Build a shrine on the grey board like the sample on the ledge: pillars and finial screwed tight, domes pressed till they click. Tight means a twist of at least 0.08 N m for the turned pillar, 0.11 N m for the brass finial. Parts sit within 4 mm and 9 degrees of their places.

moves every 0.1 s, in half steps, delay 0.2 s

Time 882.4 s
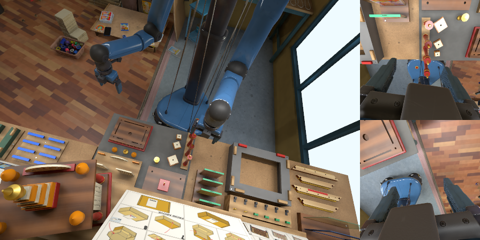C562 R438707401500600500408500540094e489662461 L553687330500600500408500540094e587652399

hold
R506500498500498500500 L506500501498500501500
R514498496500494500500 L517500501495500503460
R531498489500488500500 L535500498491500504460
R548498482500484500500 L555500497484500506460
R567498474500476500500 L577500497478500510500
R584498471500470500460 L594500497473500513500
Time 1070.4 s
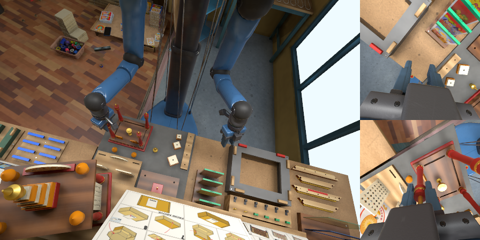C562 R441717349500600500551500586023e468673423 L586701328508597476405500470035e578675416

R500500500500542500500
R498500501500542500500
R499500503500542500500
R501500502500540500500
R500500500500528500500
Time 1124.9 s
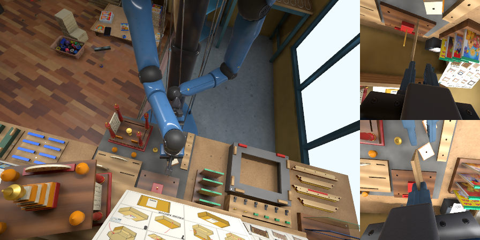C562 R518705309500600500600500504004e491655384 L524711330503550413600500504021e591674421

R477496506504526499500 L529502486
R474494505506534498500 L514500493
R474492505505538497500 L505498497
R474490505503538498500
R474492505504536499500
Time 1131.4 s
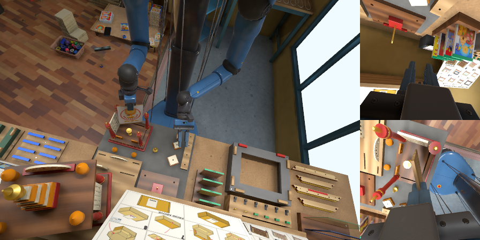C562 R467704370494599490482509598004e473674450 L534712325503550413600500504021e594672426

R499514503504524495500
R500506500503512498500
hold
hold
hold
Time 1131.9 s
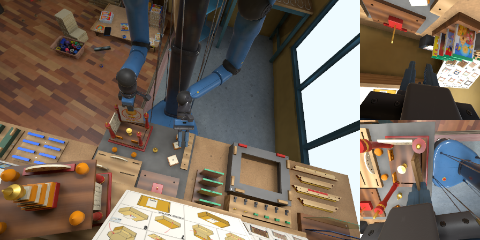C562 R467708371497600496507505600004e474674450 L534712326503550413600500504021e594672426

R500506500501512497500
R500514500504522495500
R500516500507522496500
R499516498505518497500
R499514498502512499500
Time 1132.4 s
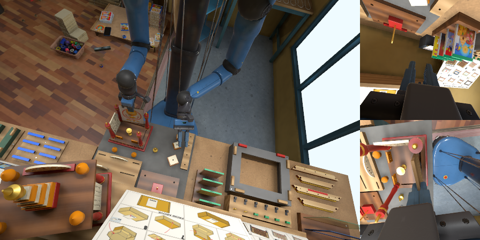C562 R467710371498600497515503599004e474674449 L534712326503550413600501504021e594672426

R500514500
R501508502
hold
hold
R500500500
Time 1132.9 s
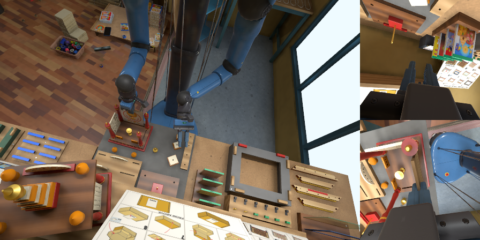C562 R467714371500600500525500597004e474674449 L534712325503550413600500504021e594672426

hold
R502500499501500502500
R503502498502500503500
R503506498
R502508499
R504506499
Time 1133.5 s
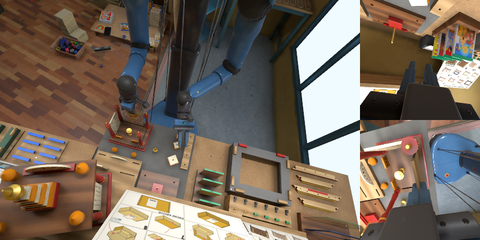C562 R467714371498600501524500597004e473674448 L534712325503550413600500504021e594672426

R506504498
R502504499501500497500
R497504502499500496500
R495506503
R495508503499500498500
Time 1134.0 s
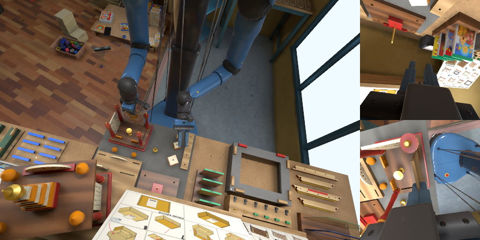C562 R468716370499600501524499597004e473674448 L534712326503550413600500504021e594672426

R496506501
R500504500
R500504500
hold
hold
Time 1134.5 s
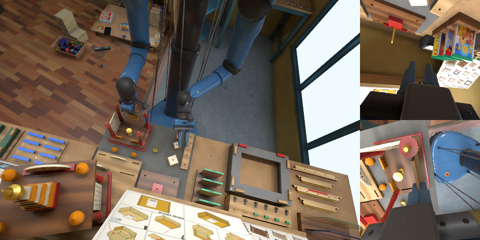C562 R467717371500600500525500597004e474674449 L534711326503550413600501504021e594672426

hold
R500502500
hold
hold
R500502500500500500510
R500502500500500500506
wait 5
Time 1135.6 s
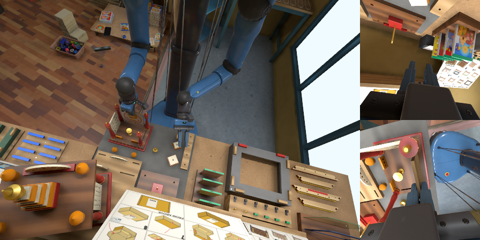C562 R467717371501600500525500597008e474674449 L534712326503550413600501504021e594672426

hold
hold
hold
hold
hold
